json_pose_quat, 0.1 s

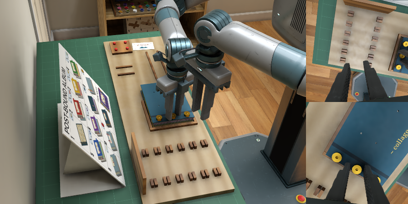R 582 88 67, 0 0 -100, -95 -33 0, 30. L 584 273 245, 0 0 -100, 25 -97 0, 29. Base. Camera 959 926 924, -25 -71 -66, -95 31 3
{"right": {"position": [0.582, 0.088, 0.067], "rotation": [0.001, -0.814, 0.581, 0.000], "gripper": 0.030}, "left": {"position": [0.584, 0.273, 0.245], "rotation": [0.000, -0.992, -0.127, 0.001], "gripper": 0.029}, "base": [0.000, 0.000, 0.000]}

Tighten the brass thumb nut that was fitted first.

{"right": {"position": [0.588, 0.087, 0.081], "rotation": [0.000, -0.877, 0.481, 0.001]}}
